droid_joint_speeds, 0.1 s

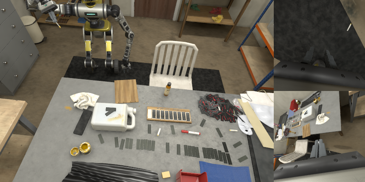R joints 125 55 -77 100 104 -83 54, 462 -193 1134, 61 37 -70, 12 -91 -39, 1. L joints -3 32 -54 52 -145 28 49, 165 320 263, 1 0 -100, 37 -93 1, 37. Torso joints 241. Base. Camera 1622 339 1848, -59 6 -81, 3 100 4

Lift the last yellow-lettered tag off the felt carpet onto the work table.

[0.00, 0.00, 0.00, 0.00, 0.00, 0.00, 0.00, 1.00, 0.00, 0.00, 0.00, 0.00, 0.00, 0.00, 0.00, 0.66, 0.000, 0.014, 0.000, 0.16]
